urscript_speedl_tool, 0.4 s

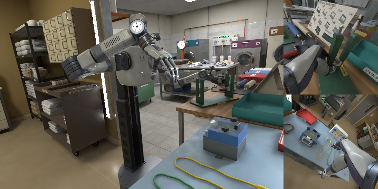R 81 120 693, 0 100 0, 74 0 -68, 96, tips 15 -12 123, 21 106 124, 4 106 125, -13 107 122, -28 104 102. L 663 359 1344, 28 67 -69, -94 4 -34, 11, tips 16 -29 124, 15 -66 125, 6 -45 62, -10 -43 56, -22 -42 51. Base. Camera 444, -2 26 97, 100 8 0

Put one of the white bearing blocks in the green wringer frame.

speedl(in_tool([0.000, 0.000, 0.000, 0.00, 0.00, 0.00]), a=5) # right
rq_move(0) # right
set_thumb([0.000, 0.000, 0.000]) # right
set_index([0.000, 0.000, 0.000]) # right
set_middle([0.000, 0.000, 0.000]) # right
set_ring([0.000, 0.000, 0.000]) # right
set_little([0.000, 0.000, 0.000]) # right
speedl(in_tool([-0.001, 0.000, 0.000, -0.02, 0.00, 0.01]), a=5) # left
rq_move(192) # left
set_thumb([-0.002, 0.023, 0.000]) # left
set_index([0.000, -0.022, 0.001]) # left
set_middle([0.000, 0.004, 0.019]) # left
set_ring([0.000, 0.005, 0.011]) # left
set_little([0.000, 0.004, 0.010]) # left
set_base([0.000, 0.000, 0.000])
